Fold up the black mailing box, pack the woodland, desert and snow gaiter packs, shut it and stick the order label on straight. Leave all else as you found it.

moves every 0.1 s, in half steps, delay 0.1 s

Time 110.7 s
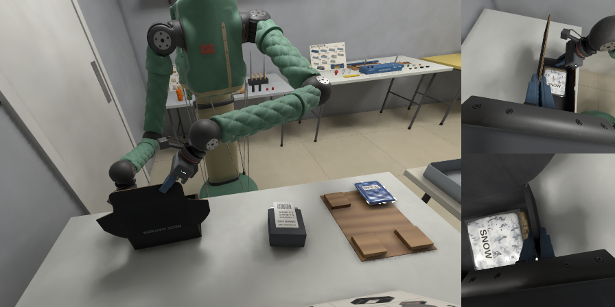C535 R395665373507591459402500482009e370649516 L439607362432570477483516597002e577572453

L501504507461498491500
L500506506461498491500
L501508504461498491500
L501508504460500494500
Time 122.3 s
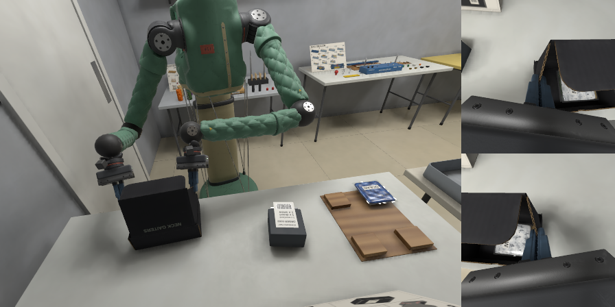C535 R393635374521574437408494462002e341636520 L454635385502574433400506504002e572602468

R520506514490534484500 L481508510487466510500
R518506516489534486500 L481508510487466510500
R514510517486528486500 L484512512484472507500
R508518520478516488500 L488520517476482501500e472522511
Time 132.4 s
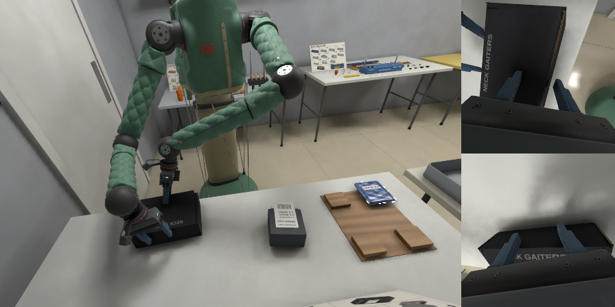C535 R424662357524597504405524483070e358626469 L421656397481591462484535592061e546557440

L501514504e491512503
L503506503
hold
hold
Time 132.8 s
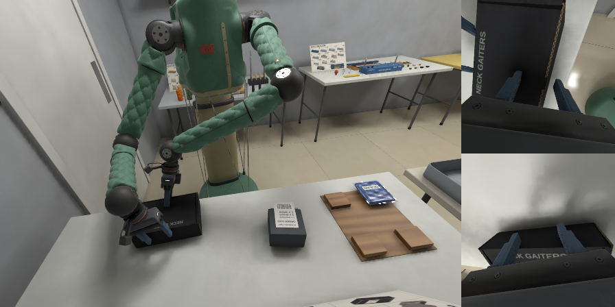C535 R424662357524597504405524483070e358626469 L421660397481591463484535592061e545559440

R488454484 L524462507499500499497
R472414471499496499492 L552428511494500497492
R461404474493482496500 L589426503487502496500e578444500
R458424491487464493482 L617450498483502494494e590448507
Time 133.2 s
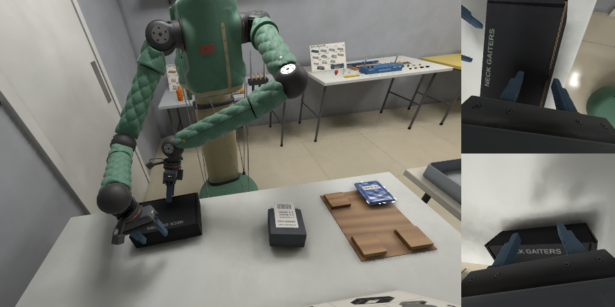C535 R421654353524597504405525482070e357623465 L426653398482590461484537592053e551554440

R460448502483452491500 L630464491482502493500
R466468508479446490489 L630468488483502491494
R469480508479442490500 L629470487483502491500e596466527
R470482507480442488490 L629468487482502493494e594462531
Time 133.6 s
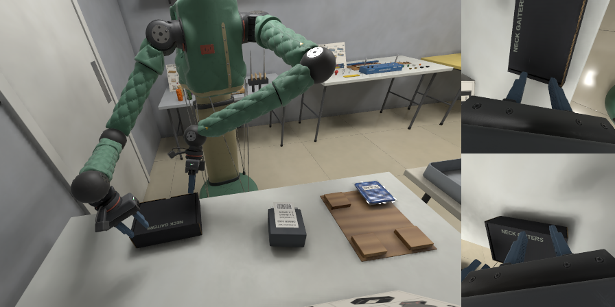C535 R413642352529596501418526449041e346617465 L452644396485585450488549586041e573544443

R472480505480442488500 L633468488482502493500e594464537
R472480508479442487490 L635470489482502493496e595472544
R473480509478442488500 L634476492480502491500e595478550
R473480509479442490489 L633486499480502491500e591484554
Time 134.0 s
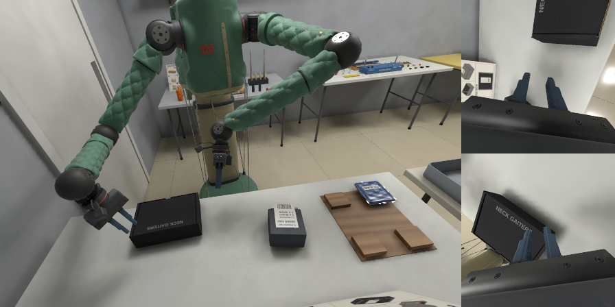C535 R406639353537593502450521416021e338612468 L480638392488578439492561579031e595536452

R472480508480442488500 L633500508480502491500e590500561
R470480507479442487490 L634512515480502491500e588514568
R473480509479442487500 L633520519480502491500e584520572
R474480508480446491500 L630524522480502491500e579526576
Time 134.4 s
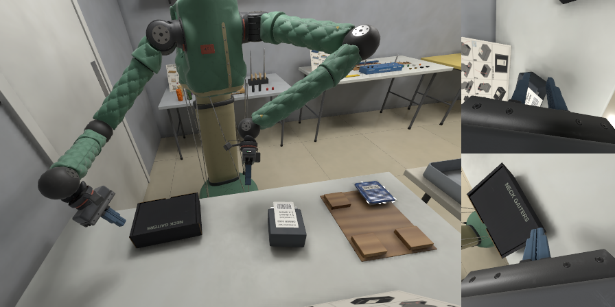C535 R401636354543590504486511402000e331607469 L505637393492570430497570571031e616535466

R483486505487466496500 L631524523479504493500e579528585
R496494504496488499500 L621522522482504493500e568522579
L576514515489502494500
L527504508496500499500
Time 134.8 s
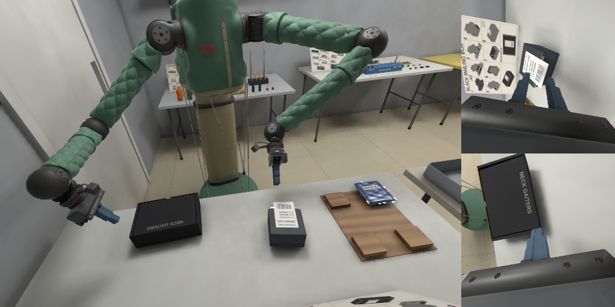C535 R396633356546588508518500402000e328604469 L536643397494559419504581559031e634539484

hold
L497496500
hold
hold
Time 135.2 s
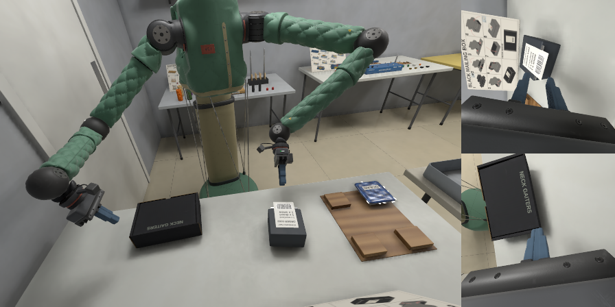C535 R396634355546588508518500402000e328604469 L539644398494558418504582557031e636540487

R504494504
R504494504 L501494504
L501494504
hold
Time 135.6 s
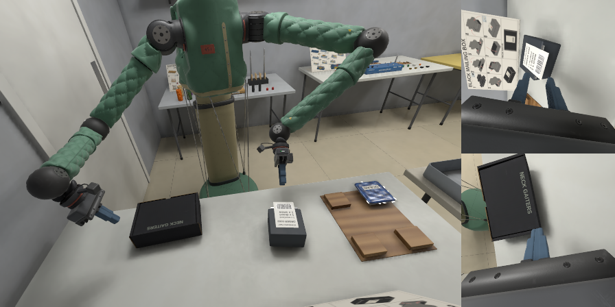C535 R397633356546588508518500402000e329604469 L539644398494558418504582557031e636540487

hold
hold
R501496504 L500516489484500501500
L499532476472500502500
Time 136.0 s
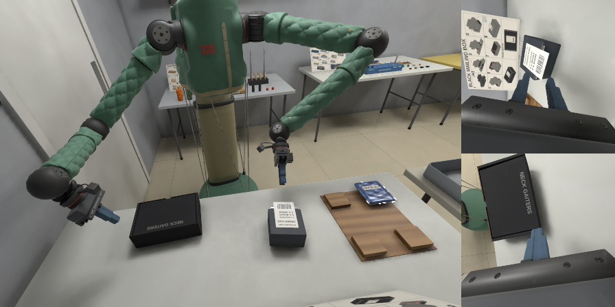C535 R397633355546588508518500402000e329604469 L539644398494558418504582557031e636539487

L499544473466500502500e479596504
L499540470466500502500e475586500
L498538469469500502500e470578495
L496534465472500502500
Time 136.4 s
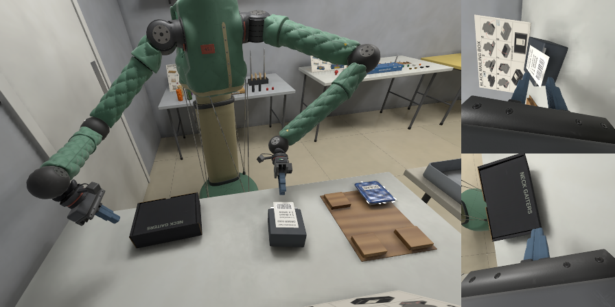C535 R397633356546588508518500402000e328604469 L539652392494539408503592539031e633556489

L496518462482500501500
L499506467
L500498480
L500498494500500500469
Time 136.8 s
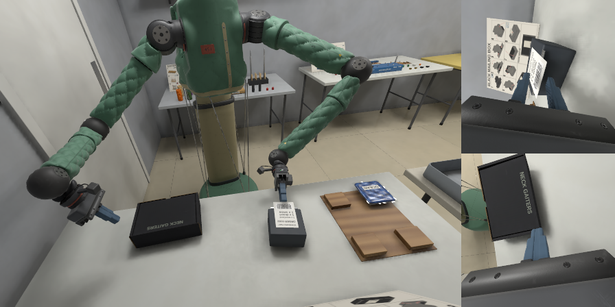C535 R397633356546588508518500402000e328604469 L538657383493526404502597526031e629566487

L501496501
hold
L501494504
hold
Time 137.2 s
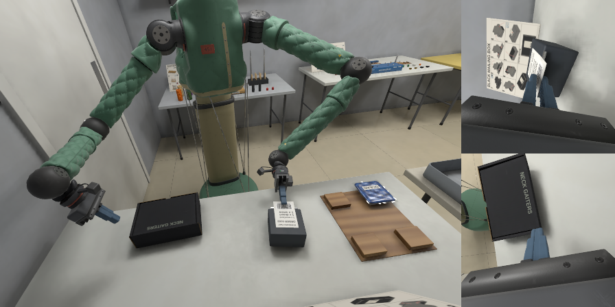C535 R397633356546588508518500402000e328604469 L538656383493526404502597526001e628566487

L501498504
L501494504
L501484510506500500500e500484492
L503470517508500500500e507468493
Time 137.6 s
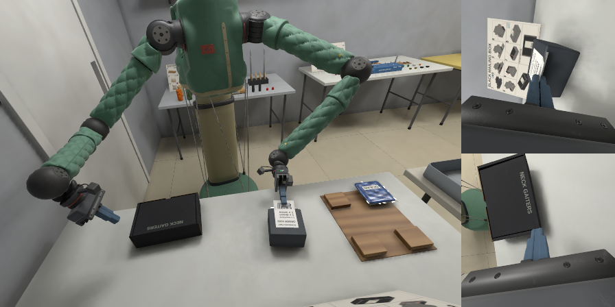C535 R397633356546588508518500402000e328604469 L538656382493526404502597526000e629565487

L502456525508500500500e513464499
L502450534507500499500e517464506
L504450541507500499500e521462510
L504454541506500500500e518468510
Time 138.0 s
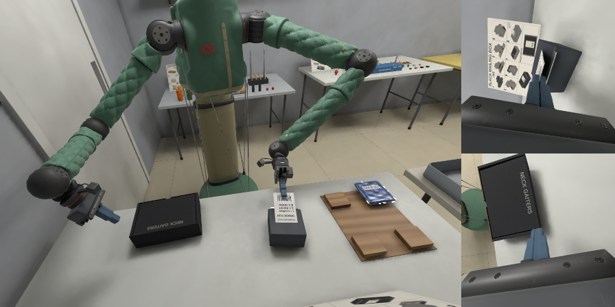C535 R397633356546588508518500402000e328604469 L538648387494532405502595531000e633557488

L502470525
R501496501
L501496501
hold
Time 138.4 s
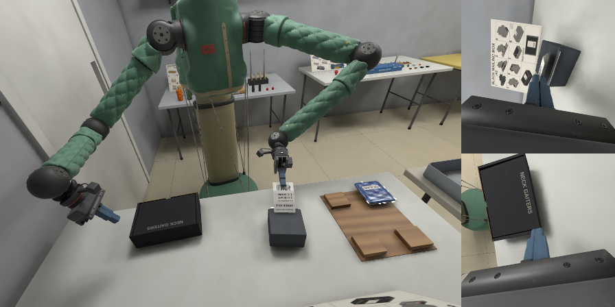C535 R397633356546588508518500402000e328604469 L538642393494534406502594534000e636553490

L496494504
L464478515500496500500
L429462524500492500500e463508456
L405466522500490500500e442518437
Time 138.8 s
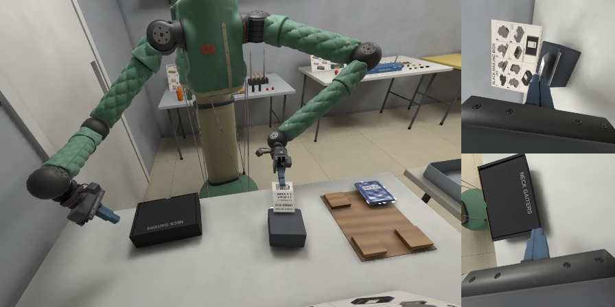C535 R397633356546588508518500402000e328604469 L536640393495534406502594534000e635553489

L398478512500488500500e428532431
L397490505500488500500e416544431
L398494504500488500500e412542432
L397494503499488501500e406544435
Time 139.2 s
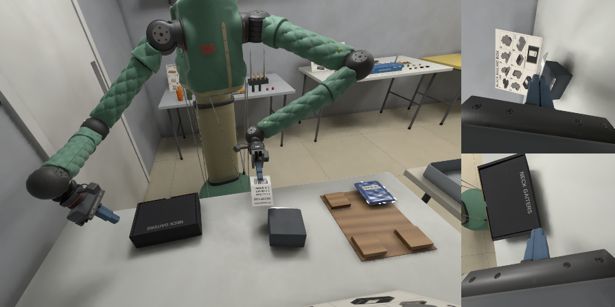C535 R396633355546588508518500402000e329604469 L514636396502535406500594535000e622559476

L395494504500488500500e401548440
L395494504499488499500e396548445
L397494503499490499500e396544450
L397494500499490501500e395540454
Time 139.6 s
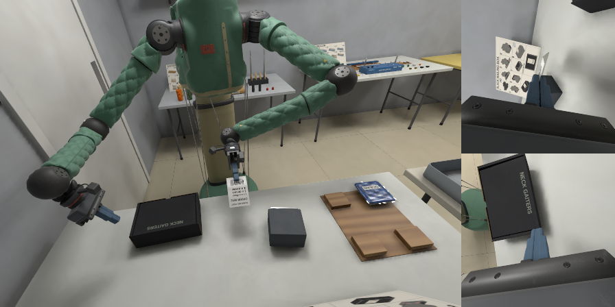C535 R397633356546588508518500402000e329604469 L492635397511534407497594534000e601568464

L398496498500492500500e395536460
L395494495500494500500e393532464
L398496493500496500500e396528470
L396496487e393526473
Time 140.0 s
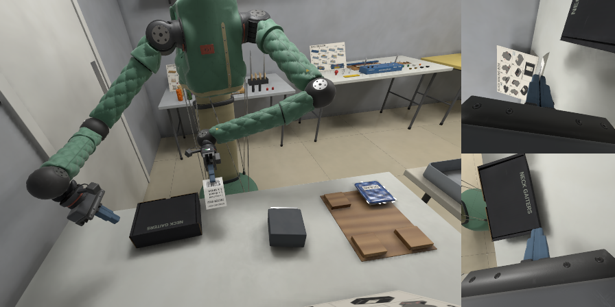C535 R397633356546588508518500402000e329604469 L469635395516534407495594534000e579576455

L396496484e394522477
L396496484e393520481
L396496484499500501500e393516484
L397496483e391514488
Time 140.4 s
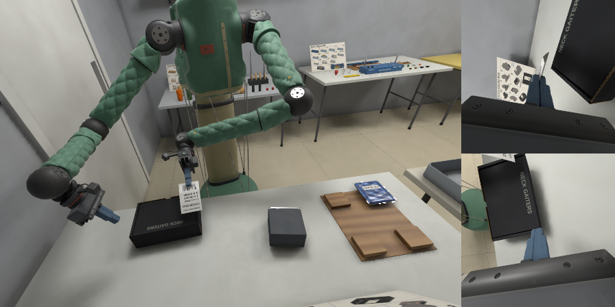C535 R397633356546588508518500402000e329604469 L446635392517534408494594534000e557580450

L398498484e393514493
L407500484e401512498
L424504487e415510501
L455500494
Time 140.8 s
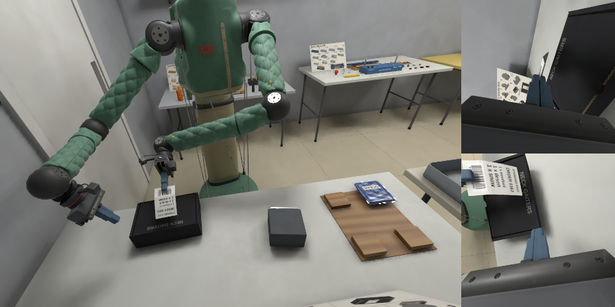C535 R397633356546588508518500402000e329604469 L424635388517534407494594533000e536583449

L486498500
hold
hold
R522512520497500514500 L501522499
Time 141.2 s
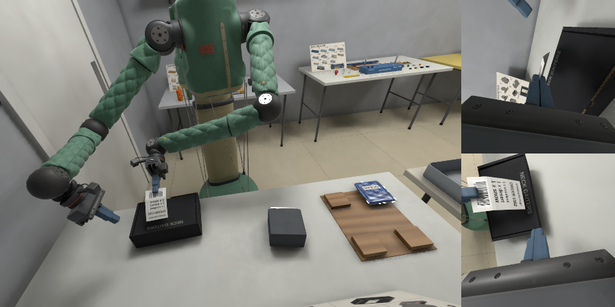C535 R397633356546588508518500402000e329604469 L418636387517534407494594533000e530583449

R540526539495500527500 L500544497
R550532546494500534500 L500548503
R550532543492500535500e519512490 L500536511
R556538543492498532500e528520489 L498530516
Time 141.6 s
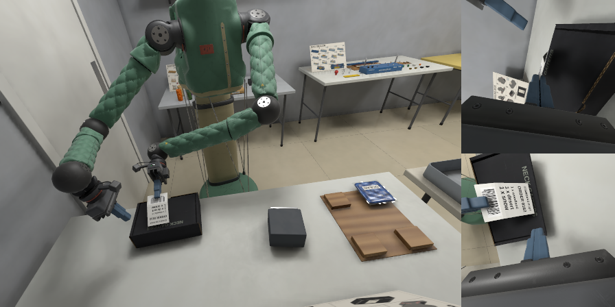C535 R403638362531595506518500402000e328604470 L418643386517534407494594533000e529587451

R560546542494500528500 L498528516
R565556532497500520500 L500528514e483514508
R563558522 L500528511
R539538512500500503500 L500518508
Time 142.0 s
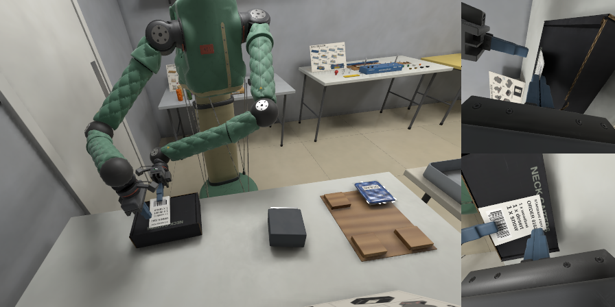C535 R416649369512599502518500402000e334609468 L418650389517534407494594533000e527590453

R515514507
hold
hold
hold
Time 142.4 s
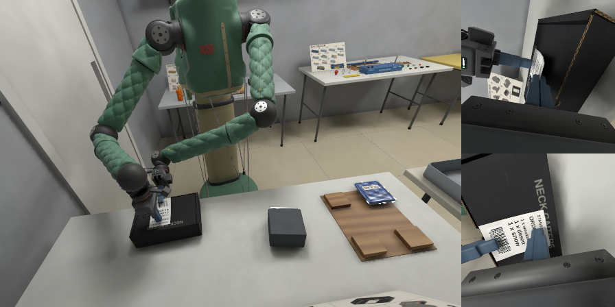C535 R421654371510599502518500402000e337612468 L418653389517534407494594533000e527592453

R501496501 L501496501
R501496499
R499498499
R500498500
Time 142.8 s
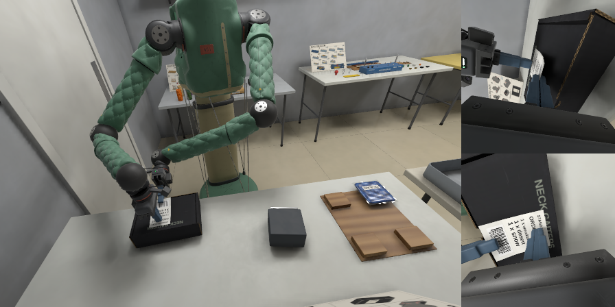C535 R421654370510599502518500402000e337612468 L418653389517534407494594533000e527592454

hold
hold
hold
R501508504
R503520506 L501496501500500500512
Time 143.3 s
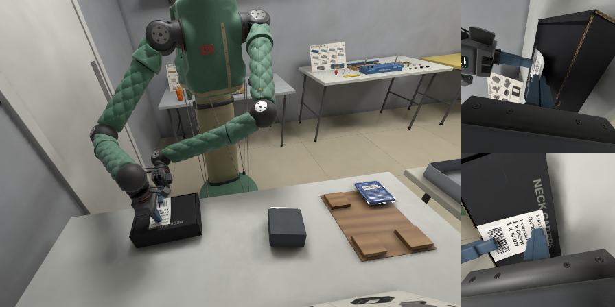C535 R421654370510599502518500402000e338612468 L418653389517534407494594533000e527592453

R503516506
hold
hold
hold
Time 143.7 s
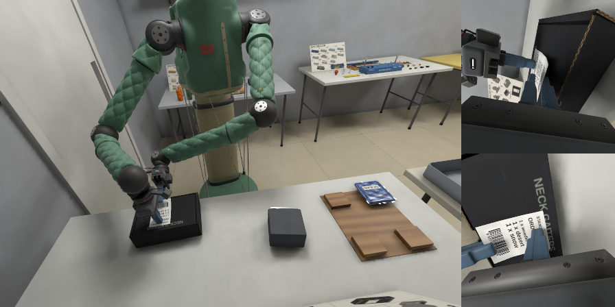C535 R421657370510599502518500402000e338612469 L418653389517534407494594533012e527591453

hold
L501496507
L497494528
L492492552
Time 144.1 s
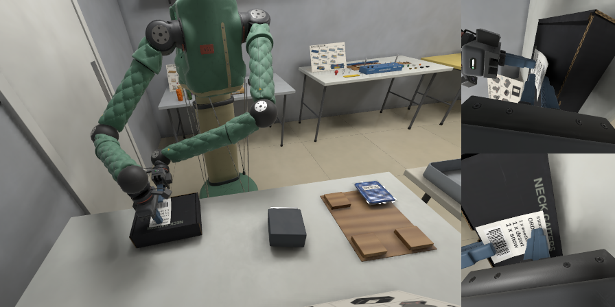C535 R421657370510599502518500402000e338612469 L418652390517534407494594533012e527592454

L486492575e487514510
R500502503500500500540 L485498582e483516511
R500490503500500500540 L491530556e480526517
R500480508500500500540 L498562524e480534522
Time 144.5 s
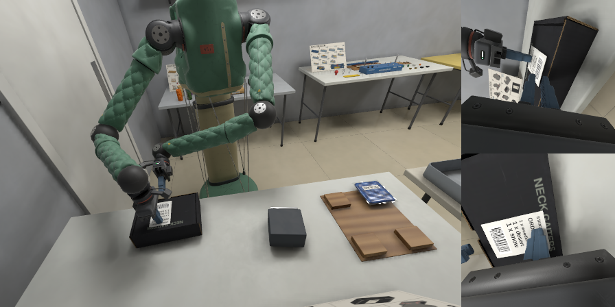C535 R421657370510599502518500402000e338612469 L415652403517534407494594533012e526594455

R495480530499500499540 L504556496
R492492555497500500500 L506530483
R489498569497500500500 L506510480
R489502566496500499500 L506500483
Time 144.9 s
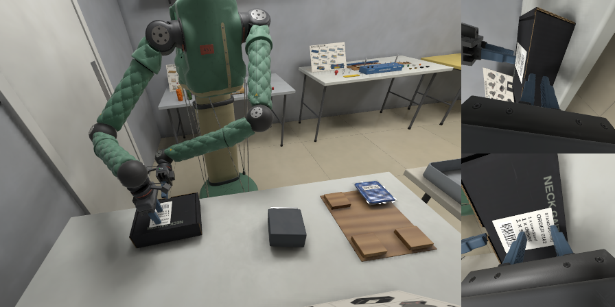C535 R420655376511599501518499402045e333611472 L415663404517534407494594533012e523599458

R494512542 L504498490
R498518516
R501514501
R503502500
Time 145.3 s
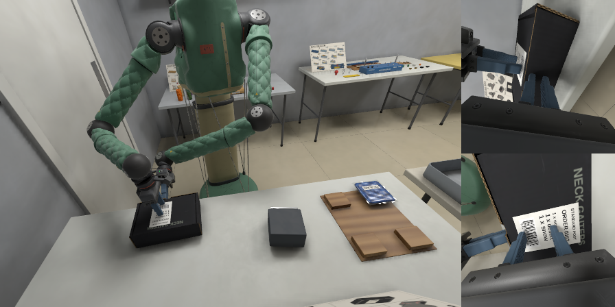C535 R418657385511599499518497402045e328611479 L415663402517534407494594533012e524599458

R510492502
R520484497
R536482471e544518465
R545490446e564522449
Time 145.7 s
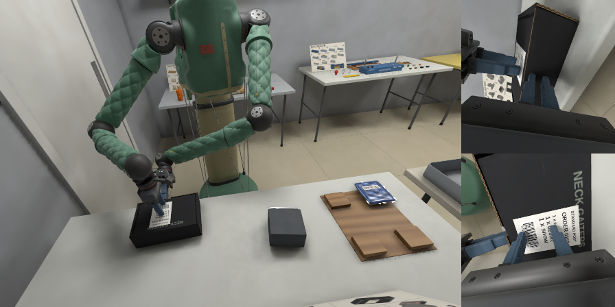C535 R420656384511599499518497402045e329611478 L415663401517534407494594533012e524599458

R535504455
R514514483
R498510513
R494504531
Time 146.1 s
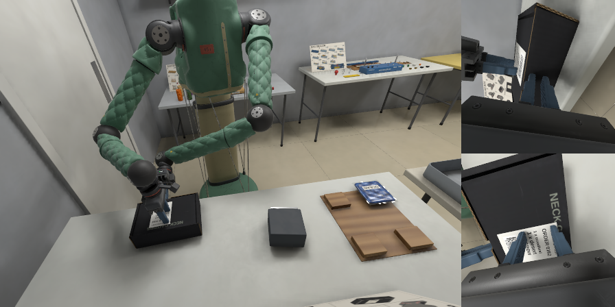C535 R426657376511599499518497402045e338614472 L415663401517534407494594533012e524599458

R492506541
R494506542
R494506542 L503496497
R494504537
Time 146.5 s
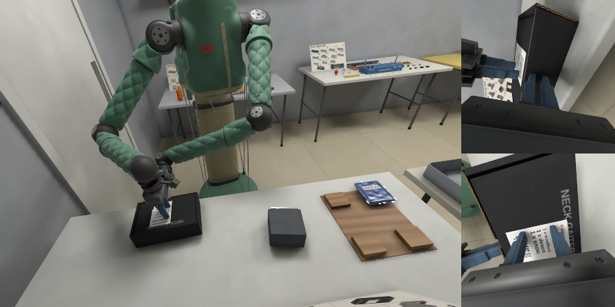C535 R425657382511599498518496402044e334614476 L415663402517534407494594533012e523599459

R488494525
R484484504
R481482457
R483490425
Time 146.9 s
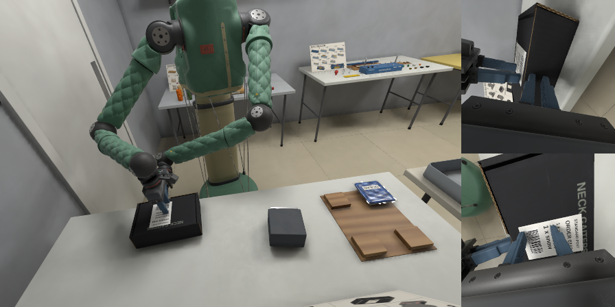C535 R423656386511599499518497402045e330612478 L415663401517534407494594533012e524599458

R491504439e533506465
R499514479
R498510513
R494504531
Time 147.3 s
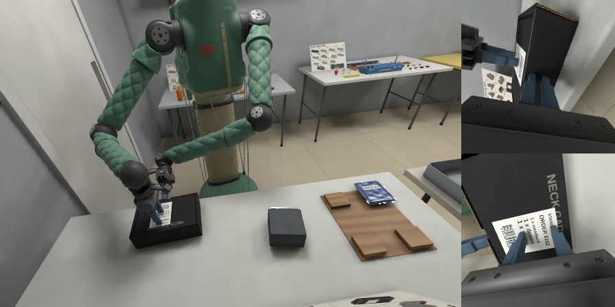C535 R420657375511599499518497402045e334612473 L415663401517534407494594533012e524599458

R494506540
R495506541
R495506541
R494504537
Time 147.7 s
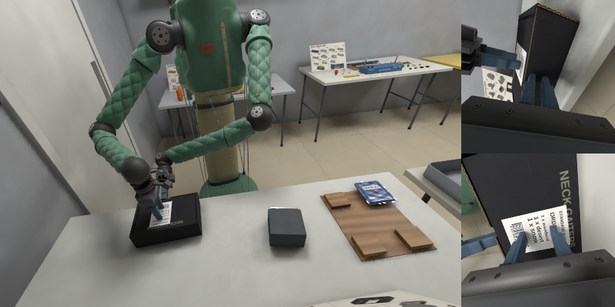C535 R419657381511599499518497402044e330611477 L415663402517534407494594533012e524599458

R488494525
R483484505
R481482457
R486490422
